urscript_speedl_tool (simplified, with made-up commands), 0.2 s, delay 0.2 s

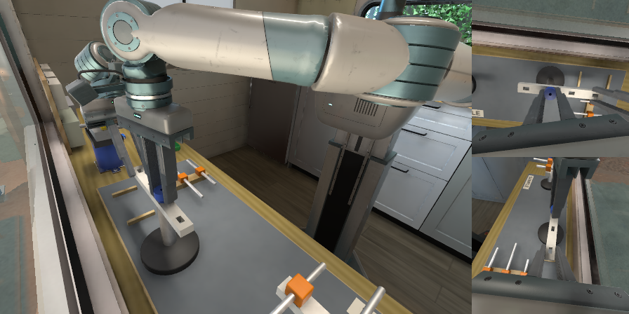R -203 284 430, 41 78 -48, -77 1 -64, 24. L -122 269 335, 0 100 0, -81 1 59, 28. Base. Camera 436, 2 49 87, 100 -5 0

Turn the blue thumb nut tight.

right: speedl(in_tool([0.000, 0.000, 0.000, 0.00, 0.00, 0.00]), a=5)
right: rq_move(254)
left: speedl(in_tool([-0.002, 0.002, 0.000, 0.00, 0.00, 0.73]), a=5)
left: rq_move(255)
set_base([0.000, 0.000, 0.00])
